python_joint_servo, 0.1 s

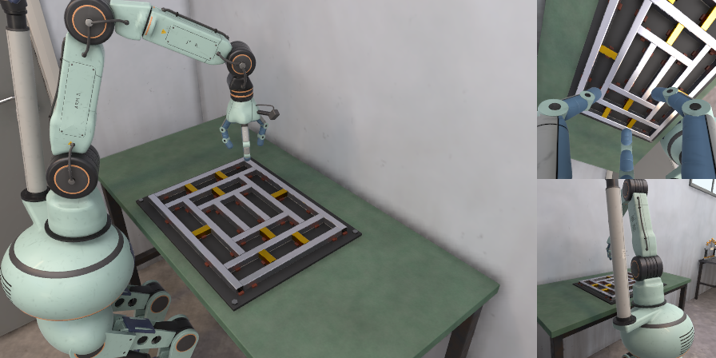R joints 23 3 105 5 62 156, 381 -152 191, 1 0 -100, -100 1 -1, 80, tips 0 -48 147, 42 24 147, -42 24 147. Torso joints 180. Base. Camera -231 -1108 844, 48 67 -56, 80 -60 -3
arm.servo_j([0.393, 0.054, 1.836, 0.086, 1.074, 2.726])
arm.gripper.move(0.080)
arm.move_thumb(0.000, -0.048, 0.147)
arm.move_index(0.042, 0.024, 0.147)
arm.move_middle(-0.042, 0.024, 0.147)
torso.move(0.180)
base.move(0.000, 0.000, 0.000)

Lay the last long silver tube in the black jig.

finish()
